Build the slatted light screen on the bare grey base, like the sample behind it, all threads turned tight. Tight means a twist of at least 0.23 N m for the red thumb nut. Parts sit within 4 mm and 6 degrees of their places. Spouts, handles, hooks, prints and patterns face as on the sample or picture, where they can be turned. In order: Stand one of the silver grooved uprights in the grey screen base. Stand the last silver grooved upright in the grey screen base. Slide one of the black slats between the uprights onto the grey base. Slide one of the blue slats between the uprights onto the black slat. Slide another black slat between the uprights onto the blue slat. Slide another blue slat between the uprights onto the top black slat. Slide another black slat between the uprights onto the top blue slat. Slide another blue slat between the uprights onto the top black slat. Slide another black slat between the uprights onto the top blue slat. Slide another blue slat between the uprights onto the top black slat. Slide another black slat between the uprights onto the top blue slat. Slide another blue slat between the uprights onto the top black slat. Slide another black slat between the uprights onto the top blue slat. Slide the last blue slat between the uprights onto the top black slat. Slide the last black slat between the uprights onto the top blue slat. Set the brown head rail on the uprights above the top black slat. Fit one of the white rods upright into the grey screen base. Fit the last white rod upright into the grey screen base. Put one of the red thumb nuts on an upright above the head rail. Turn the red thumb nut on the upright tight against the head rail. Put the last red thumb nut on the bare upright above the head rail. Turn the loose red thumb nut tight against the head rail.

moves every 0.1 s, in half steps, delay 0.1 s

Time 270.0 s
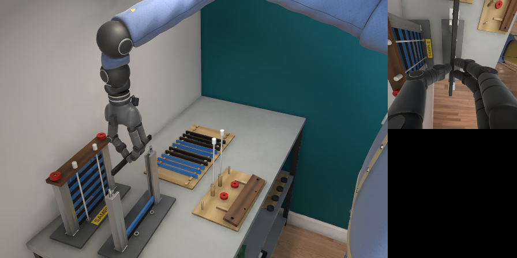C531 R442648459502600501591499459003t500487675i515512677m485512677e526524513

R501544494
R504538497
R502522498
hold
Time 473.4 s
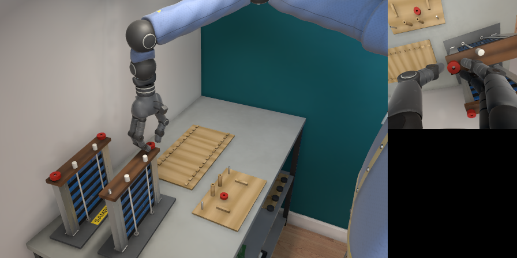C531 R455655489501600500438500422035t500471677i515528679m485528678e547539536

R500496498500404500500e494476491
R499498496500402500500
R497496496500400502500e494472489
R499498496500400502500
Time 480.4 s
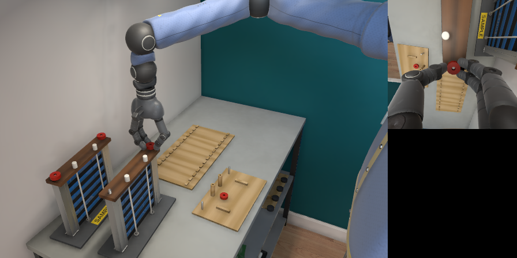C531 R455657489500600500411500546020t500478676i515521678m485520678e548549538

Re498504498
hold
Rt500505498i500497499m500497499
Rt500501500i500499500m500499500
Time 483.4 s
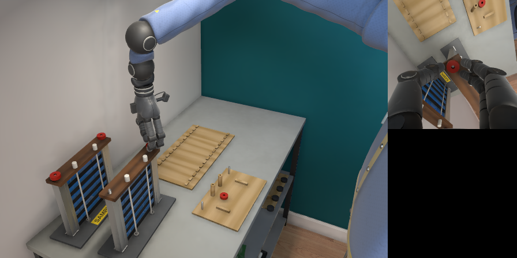C531 R454655489501600500552500415035t500471677i515528678m485528678e544526531

R501496494500398500500e491474483
R499496494500398500500
R501498494500398500500
R501496496500398500500e492470481
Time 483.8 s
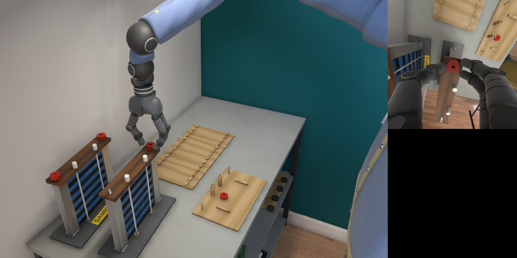C531 R454655488500600500599500483035t500471677i515528678m485528678e543519528

R503496495500398502500
R503496495500398502500e492468479
R503498495500398500500
R503496495500398500500
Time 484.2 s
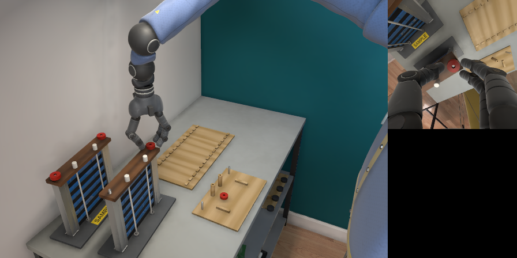C531 R454655488499600500583500555035t500471677i515528678m485528678e541512523

R505498495500398500500e489472476
R504500497500398500500
R504502497500398500500e484474470
R504506497500398500500
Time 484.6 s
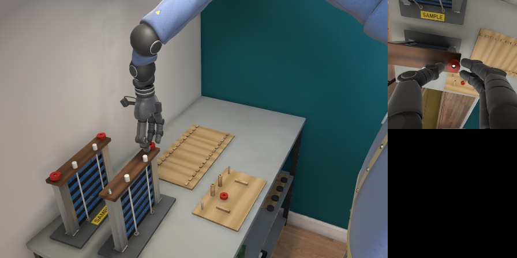C531 R454655488500600500531500595035t500471677i515528678m485528678e539504518

R504506497498402500500
R504504497500436500500
R502498498500476500500
hold
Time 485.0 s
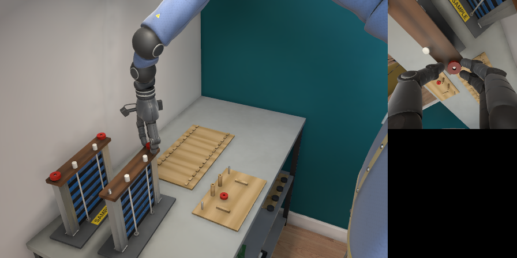C531 R455657488500600500461500592035t500471677i515528678m485528678e537499512

hold
Rt500505500i500496500m500495500
hold
Rt500505500i500496500
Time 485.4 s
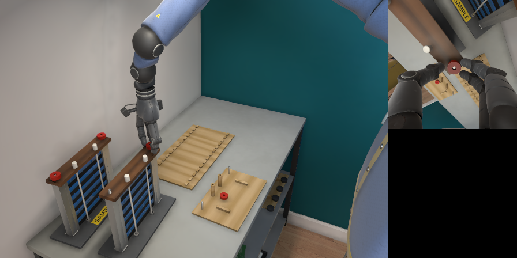C531 R455657488500600500457500590035t500471677i515528678m485528678e537499512

Rt500505500i500496500m500495500
Rt500505500i500495500m500500501
Rt500505500i500501500m500501500
Rt500502499i500499499m500497499
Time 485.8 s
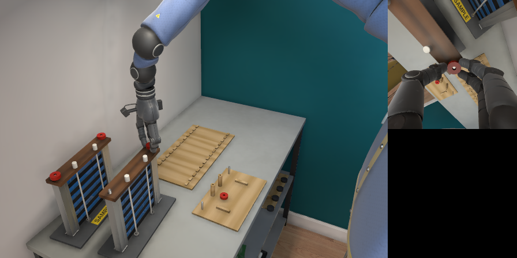C531 R455657488500600500457500590024t500478677i515524678m485524678e537499512

Rt500504498i500496499m500494498
Rt500505497i500494498
Rt500505498
R501496496500518500500i500495499m500495499e504526520
R499496494500558500500t500506498e518572560
R497496496500590500500m500494498e518584564
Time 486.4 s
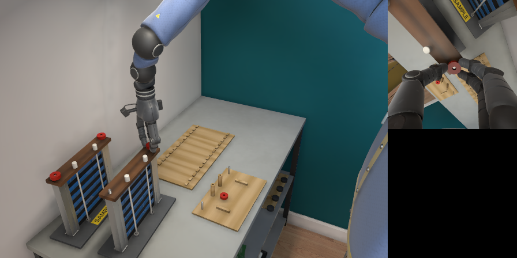C531 R455657488500600500462500592022t500479676i515523678m485523678e538501514

R498498498500600500500i500494498m500492498
R497498496502602500500t500506498i500494498
R497496496502602500500m500494498
R497496496500600500500
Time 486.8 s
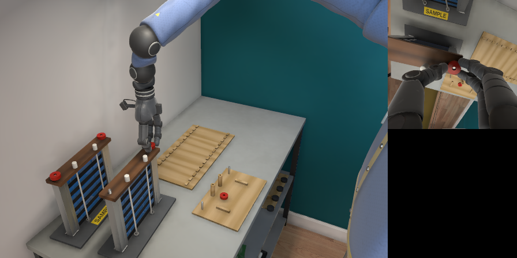C531 R454657488500600500531500595021t500479676i515522678m485522678e541514524

R500496498500602500500t500507498e503538518
R500496500500602500500
R500496500502602500500
R500496500502602500500
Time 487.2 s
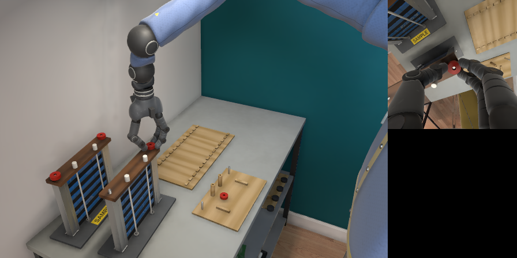C531 R454657488500600500587501549021t500479676i515522678m485522678e543521528

R502496498500602500500e502534512
R502496498500596500500
R502496498500590500500e499520504
R504496497500590498500e499518504
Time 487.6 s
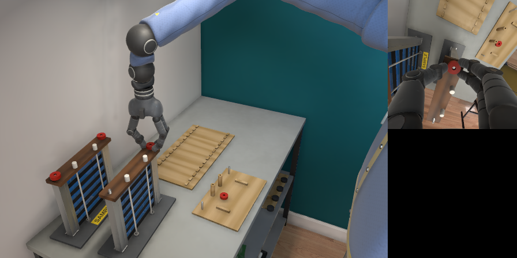C531 R453657489499600500599501485020t500479677i515522678m485522678e544528532

R504496497500594498500
R504496497502598500500e502532510
R504496497502600500500
R503496495500602500500e502532508
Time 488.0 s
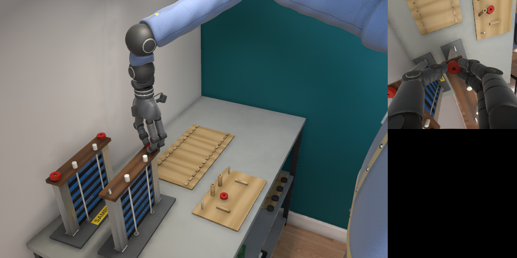C531 R454657489500600500567500426020t500479677i515522678m485522678e545532533

R505496495500600500500
R503496495500598500500
R503496495500598498500e501528506
R503496493498598500500
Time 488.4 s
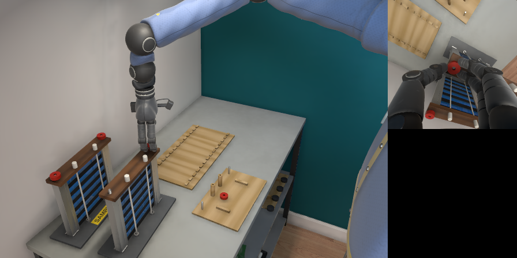C531 R454657490500600501490501401020t500479677i515522678m485522678e546539536

R503496493500596500500
R503496493500596500500e501526504
R502496491500598500500
R502496491500580500500
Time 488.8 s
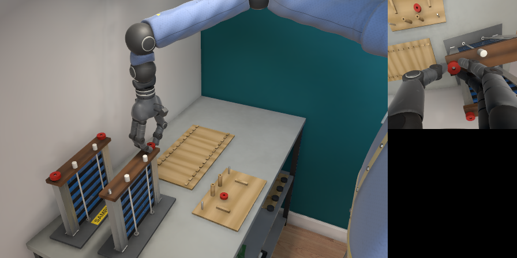C531 R455657489500600500427500432020t500479677i515522678m485522678e547544537

R501496494500540500500
hold
hold
R501496494498532500500e497462493
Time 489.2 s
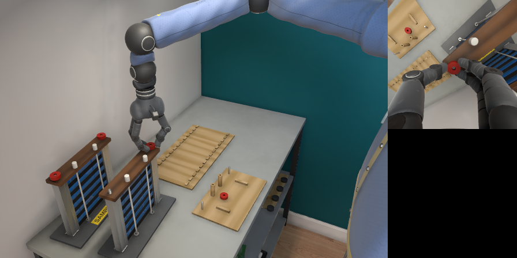C531 R455657489501600500407501463020t500479677i515521678m485522678e547547537

R500496492500566500500e491430483
R500494492500580500500e491442483
R500494492500580500500e493458487
R501496494500580500500e497484494
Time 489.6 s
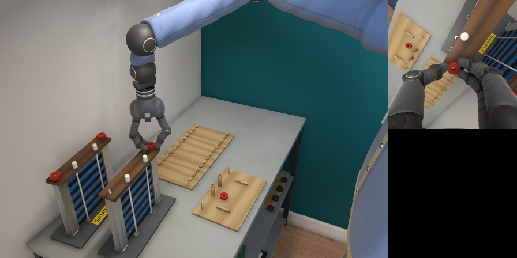C531 R455657489501600500400501501020t500479677i515521678m485522678e546536535

R499496494500574502500
R499496494500548502500
hold
hold
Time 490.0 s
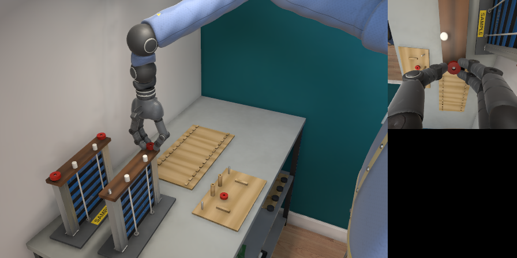C531 R455657488500600500412500548020t500479677i515522678m485522678e546535535

hold
Rt500504498i500498499m500497499
Rt500499500i500500501m500499500
Rt500498500i500501500m500502500
Rt500497500i500503500m500503500
Rt500497500i500504500m500504500
Rt500494500i500506500m500506500
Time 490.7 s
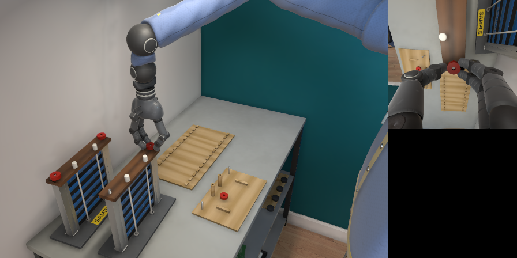C531 R455657488500600500413500549023t500477677i515523678m485523678e546535535

Ri500503500m500506500
Rm500503500
Rm500499500
Rm500499500
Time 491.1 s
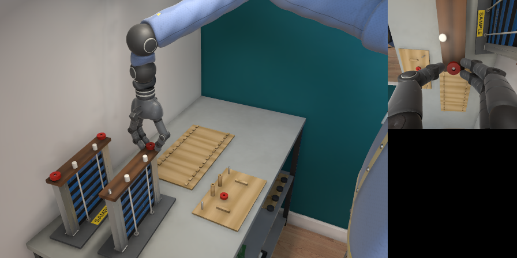C531 R455657488500600500413500549035t500471677i515528678m485529678e546535535

R502494498500478500500m500499500e500492498
R504490499500440500500
R504486499500412500500e498470492
R502488500500402500500e496468489
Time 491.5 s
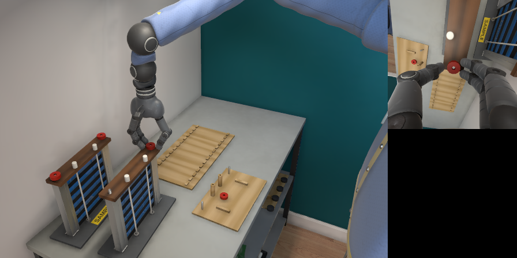C531 R455656488500600500403500523035t500471677i515528678m485528678e546533534

R500490500500400500500i500501500e493470487
R500494500500402500500e493474487
R500494500500402500500
R500498498500400500500e489476484
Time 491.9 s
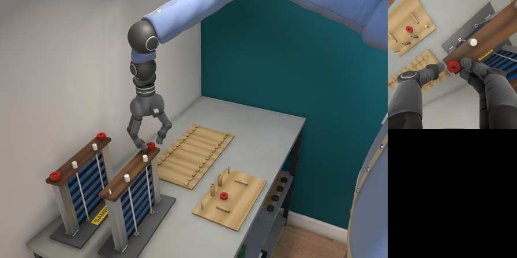C531 R455655489500600500408500460035t500471677i515528678m485528678e545525532

R500498500500402500500
R500496498500402500500e488470480
R499496496500400500500
R497496496500398502500
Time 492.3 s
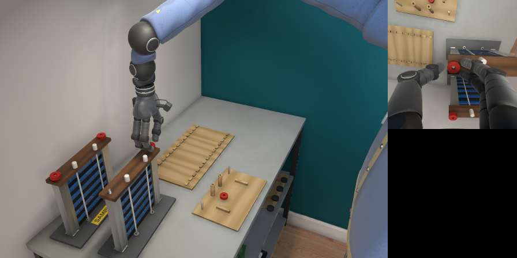C531 R455655489501600500468500405035t500471677i515528678m485528678e544519528

R498498498500398500500e488472478
R498496498500398500500
R499496496500396500500e486466472
R501496496500396500500
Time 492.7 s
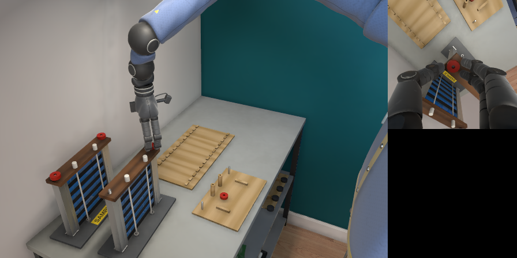C531 R454655489501600500542500409035t500471677i515528678m485528678e541512523

R499496494500398500500e486468470
R499496494500398502500
R501498494500396500500e486470468
R501498496500396500500
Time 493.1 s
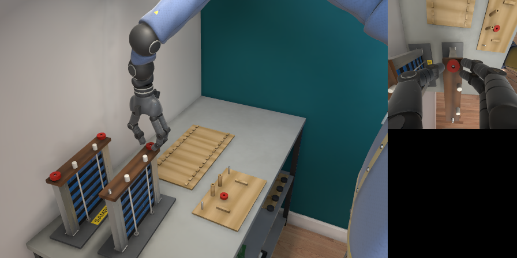C531 R454655489500600500589500455035t500471677i515528678m485528678e539504517

R501498496500394500500e483470465
R501496496500396500500
R503496493500400500500
R503496495498402500500e496496491
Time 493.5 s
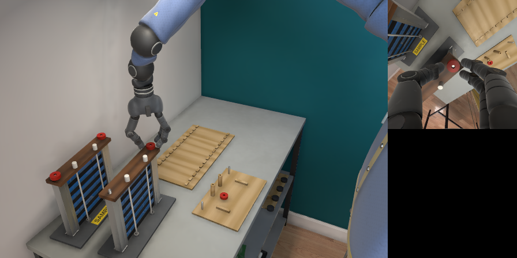C531 R454655488500600501592500540035t500471677i515528678m485528678e536496509

R503496495498402500500e501508506
R504498497500402500500e499510506
R503500495500404500500e496508503
R503502493500404500500e496510503
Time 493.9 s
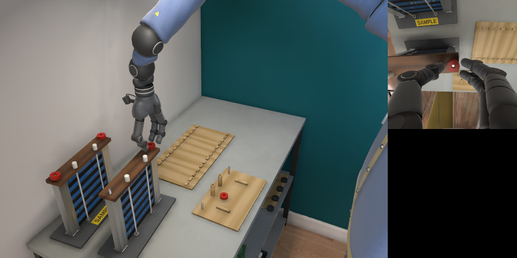C531 R454655488500600500542500591035t500471677i515528678m485528678e536494507

R503504495500404500500e497512505
R504504497500404500500e497512505
R504506497500408500500e497512507
R504504497500434500500
